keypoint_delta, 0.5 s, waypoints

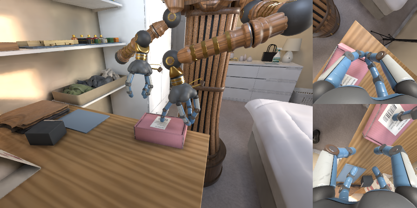R -106 284 748, -13 97 -20, -54 -24 -81, 80, tips 0 -50 179, 50 0 179, 0 50 179, -49 0 179. L 148 355 575, 30 94 -16, 83 -34 -44, 131, tips 0 10 179, 13 -1 181, 0 -140 160, -13 0 181. Base. Camera 1235, 0 42 91, 100 1 0

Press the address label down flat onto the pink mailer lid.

R499501500496500494501501502t500500500i500500500m500500501r500500500 L501460499514484495511504494t500499500i497500499m499499498r503501498 B500500499
